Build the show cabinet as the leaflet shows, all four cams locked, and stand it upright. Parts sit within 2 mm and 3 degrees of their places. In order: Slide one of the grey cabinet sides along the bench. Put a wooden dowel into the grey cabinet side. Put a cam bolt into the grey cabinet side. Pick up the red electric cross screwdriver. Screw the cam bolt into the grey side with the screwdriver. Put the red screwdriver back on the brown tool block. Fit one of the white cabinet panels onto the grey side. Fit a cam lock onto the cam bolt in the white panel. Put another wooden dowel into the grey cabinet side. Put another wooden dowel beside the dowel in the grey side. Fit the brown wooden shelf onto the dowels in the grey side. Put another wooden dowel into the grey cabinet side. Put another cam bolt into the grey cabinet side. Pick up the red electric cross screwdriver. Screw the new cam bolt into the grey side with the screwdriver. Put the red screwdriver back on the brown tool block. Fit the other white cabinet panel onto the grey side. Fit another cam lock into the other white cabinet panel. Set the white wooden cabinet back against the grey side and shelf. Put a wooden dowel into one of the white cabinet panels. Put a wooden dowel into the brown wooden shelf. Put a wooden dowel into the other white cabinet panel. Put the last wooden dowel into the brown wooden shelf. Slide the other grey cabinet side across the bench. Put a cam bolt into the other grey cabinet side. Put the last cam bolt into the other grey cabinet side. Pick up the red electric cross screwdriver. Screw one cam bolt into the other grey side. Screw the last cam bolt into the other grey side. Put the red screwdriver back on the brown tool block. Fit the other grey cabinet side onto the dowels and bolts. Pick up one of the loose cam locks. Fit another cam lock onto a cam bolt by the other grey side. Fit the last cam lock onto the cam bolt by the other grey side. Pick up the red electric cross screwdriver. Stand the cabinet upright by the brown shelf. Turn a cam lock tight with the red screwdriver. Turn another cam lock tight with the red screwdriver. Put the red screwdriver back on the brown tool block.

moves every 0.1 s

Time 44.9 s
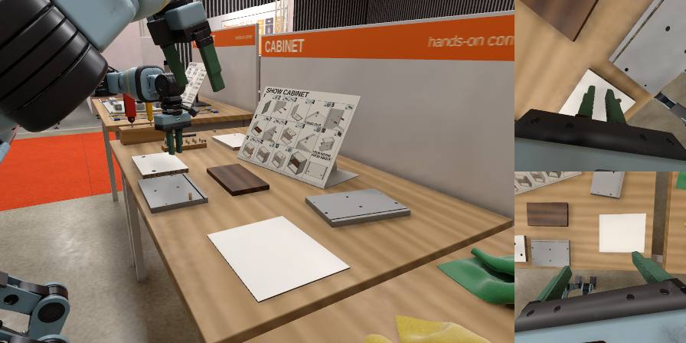C519 R474515403526594522565500424110e449502325 L433579512500600498437499422020e362525550

L481500554500509500500e465501518
L481500554500510500500e467500515
L482500554501510500500e470500512
L482501553501509500500e472501510
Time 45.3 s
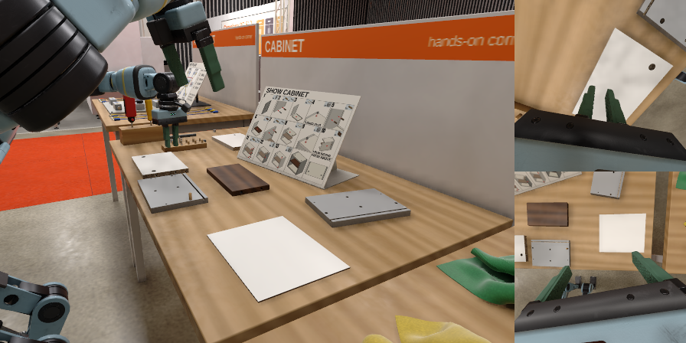C519 R474515403526594522565500424110e449502325 L423580538500600498426499433020e348525556

L481500553501509500500e474500508
L481500554501509500500e475501507
L481500554501510500500e479500505
L482501552500509500500e484501504
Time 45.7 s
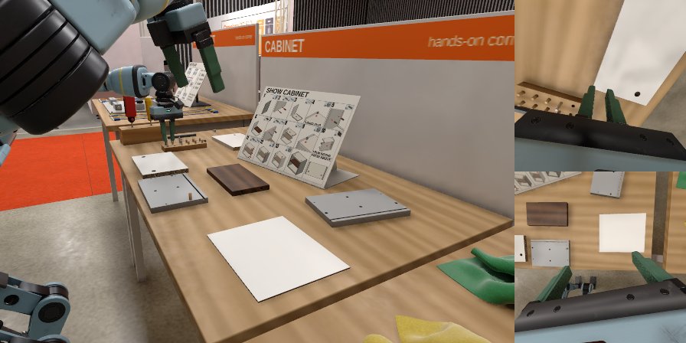C519 R474516403526594522565500424110e449503325 L415580561499600499417499444020e338526559

L484499548501508499500e488498503
L487502535501507500500
L493498523
L496500511501502500500
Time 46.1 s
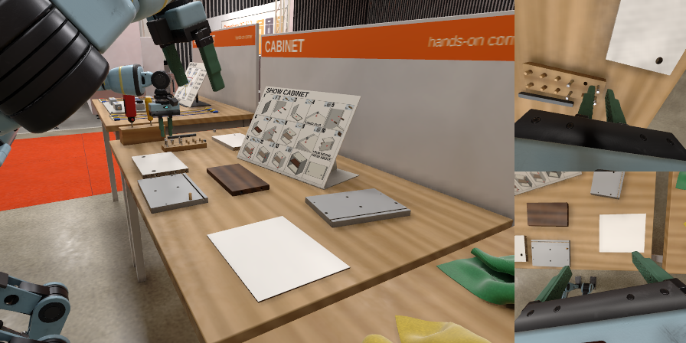C519 R474515403526594522565500424110e449503325 L409580577500600499412500452020e334525560

hold
hold
hold
hold
L501510500
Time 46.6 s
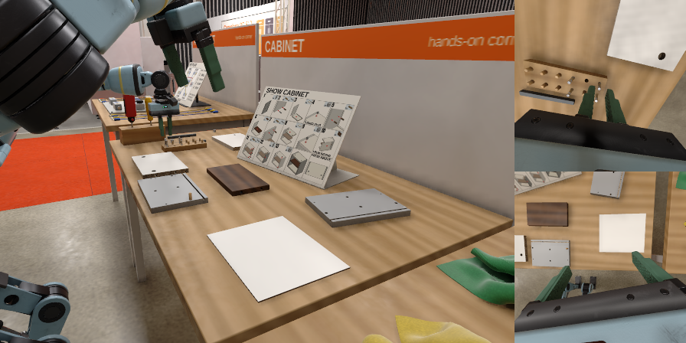C519 R474515403526594522565500424110e449503325 L409580578500600500412500453020e333525560

L502519500499499500500
L501521500
L501517500
L500510500
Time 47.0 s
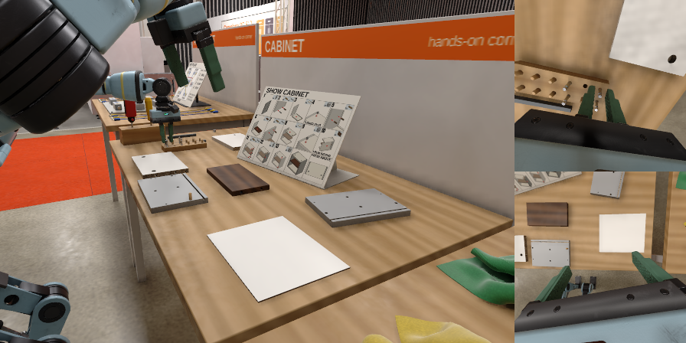C519 R474515403526594522565500424110e449503325 L409587578500600499412500452020e334528560

hold
hold
hold
L500501500
L500502500501501500500
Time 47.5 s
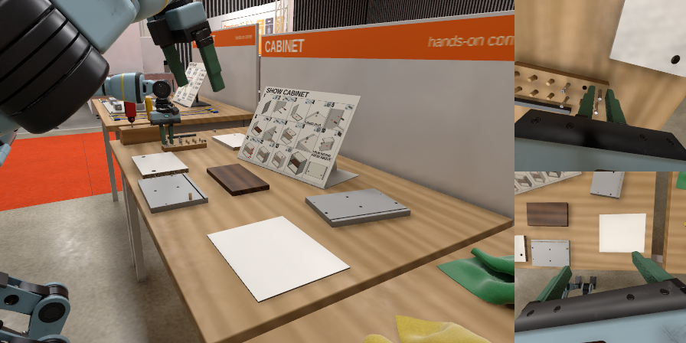C519 R474515403526594522565500424110e449503325 L409589578500600500412500452020e334529560

hold
hold
hold
L500500500500500500480
hold
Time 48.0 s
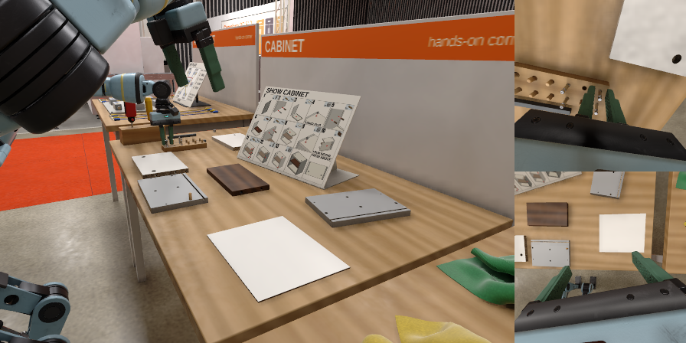C519 R474515403526594522565500424110e449503325 L409589578500600500412500453015e334529560

hold
hold
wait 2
L500496500
L500490500
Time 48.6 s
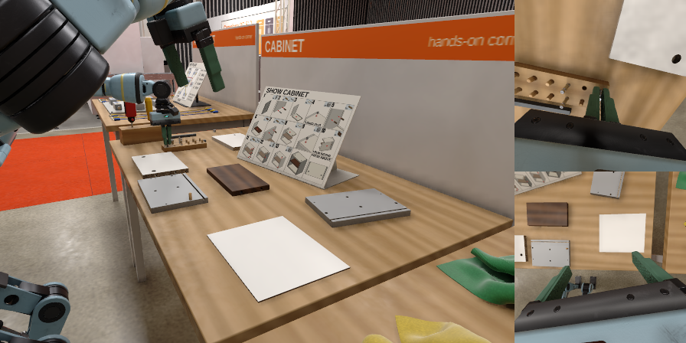C519 R474515403526594522565500424110e449503325 L409589578500600500412500453005e334529560

L501481499
L501475496
L503474485e503488500
L506477474
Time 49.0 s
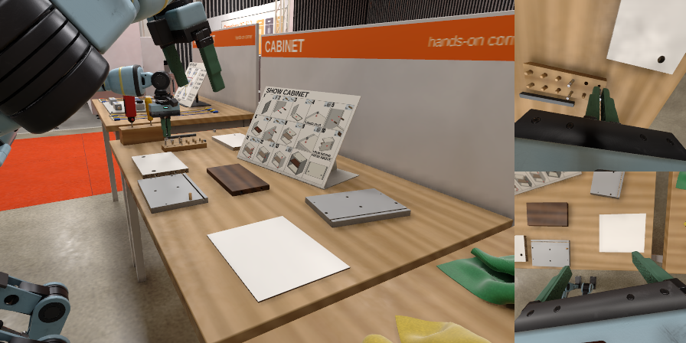C519 R474515403526594522565500424110e449503325 L409580577500600500412500453005e334525560

L509483460
L511488452
L513492447
L513496447e517497496
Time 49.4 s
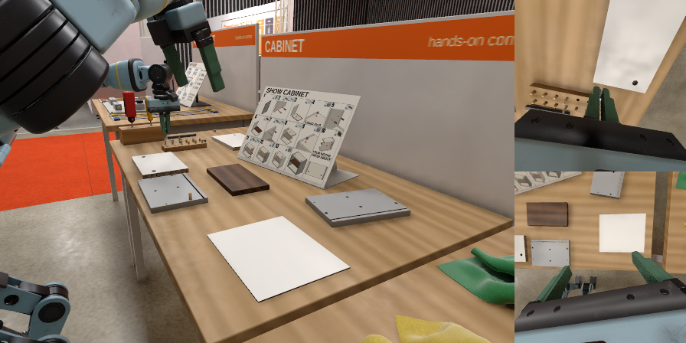C519 R474515403526594522565500424110e449503325 L415573556500600501412501453005e337523559

L512500446e519496495
L512501446e521498494
L513502446e525498492
L513502446
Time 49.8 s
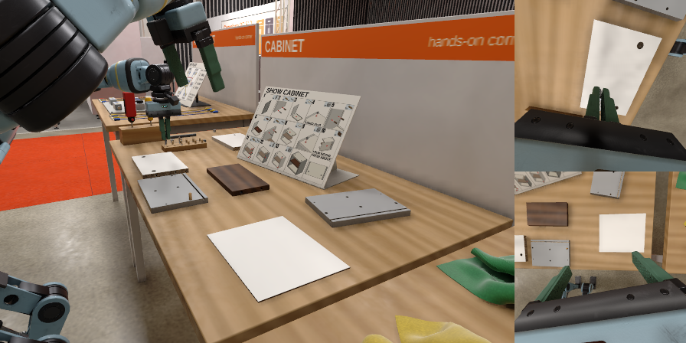C519 R474515403526594522565500424110e449502325 L420573533500600500412500453005e347522557

L513502447
L512502447
L512502446e535498482
L513502446e535498480
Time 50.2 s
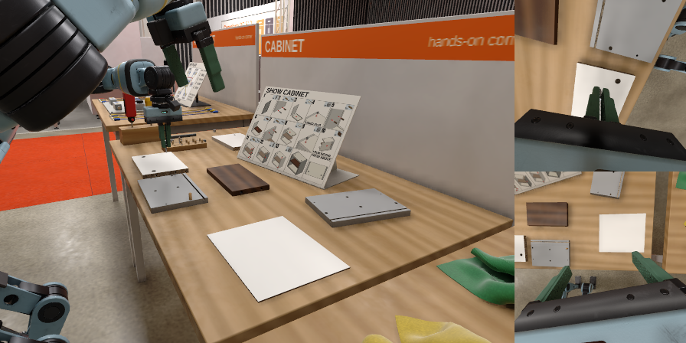C519 R474515403526594522565500424110e449502325 L426574510500600500412500453005e361522551

L513501447e534498478
L513501447e534499475
L513502446e535499471
L513503446e535501468
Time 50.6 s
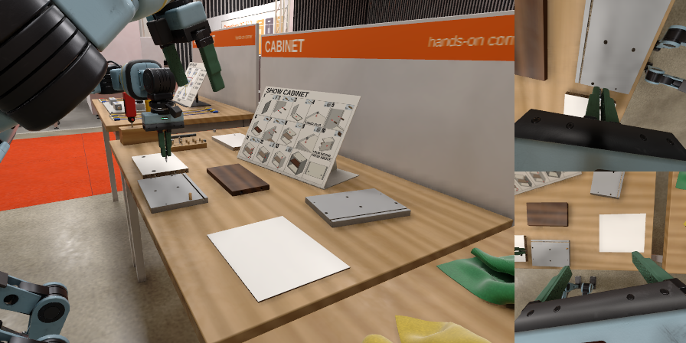C519 R474515403526594522565500424110e449502325 L431574490500600500412500453005e376521540

L512503446500500500500e532501467
L512504447e531500463
L513505447
L512509448
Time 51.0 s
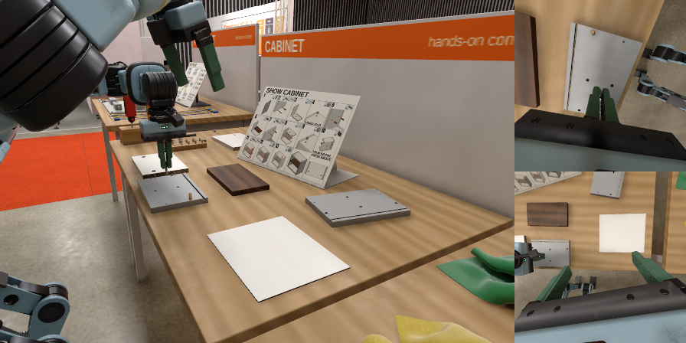C519 R474515403526594522565500424110e449502325 L437576466499600501412500453005e390522524

L512513450
L511514455
L508511467
L505507479
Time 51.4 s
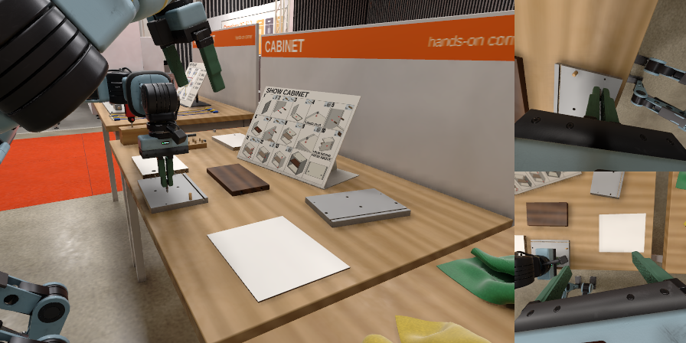C519 R474515403526594522565500424110e449502325 L442581445499600501412500453005e399525508

L502504490
hold
hold
hold
hold
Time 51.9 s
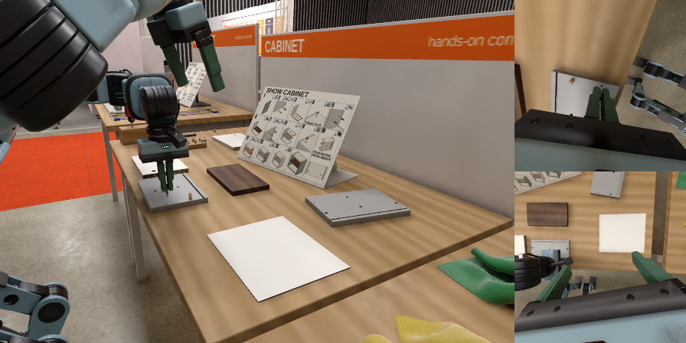C519 R474515403526594522565500424110e449502325 L443582442500600500412500453005e399526506

L499504500e499498502
L498508500
L497509500
L497509500
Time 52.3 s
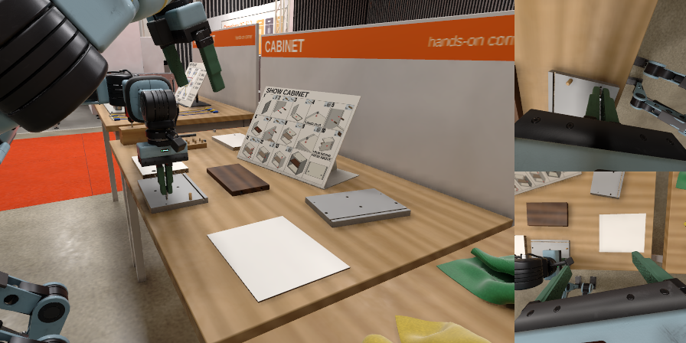C519 R474515403526594522565500424110e449502325 L442585442500600500412500453005e399527506

L498506500
hold
hold
hold
L501504501
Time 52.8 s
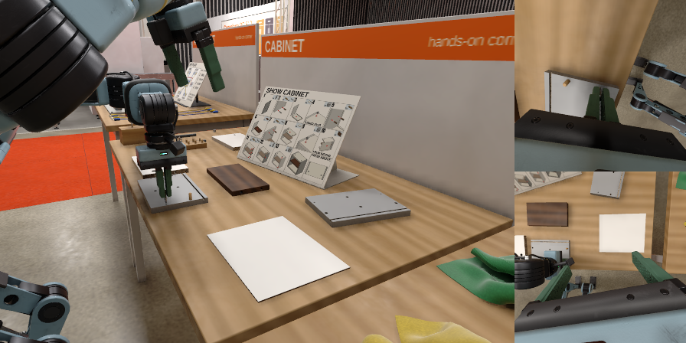C519 R474515403526594522565500424110e449502325 L441587442500600500412500453005e399527507

L501507501500502501500
L500507500500511501500
L499505500500522500500
L498505500500532500500
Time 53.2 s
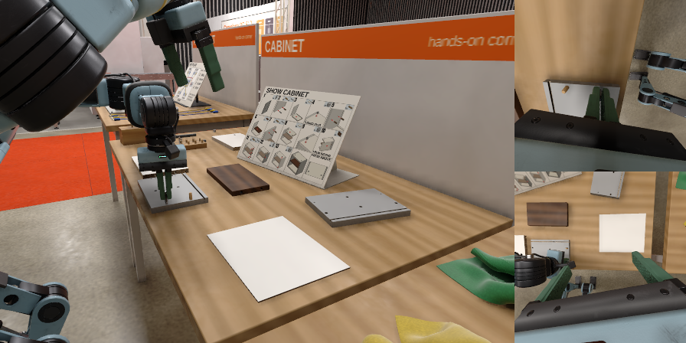C519 R474515403526594522565500424110e449502325 L442588442499600500405499468005e399529507

L498505500500539500500e499500502
L498505500500542501500e499499502
L498504501500542501500e500500501
L498504501500542501500e499501502
